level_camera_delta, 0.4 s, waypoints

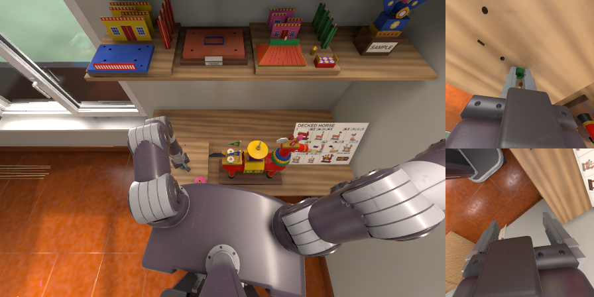R 464 751 137, 1 100 1, 51 -2 86, 94. L -250 1025 398, 0 100 1, 86 0 50, 17. Base. Camera 1072, 0 89 46, 100 0 0

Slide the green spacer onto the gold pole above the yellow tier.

R500500500 L500489500500500500496 B500500500
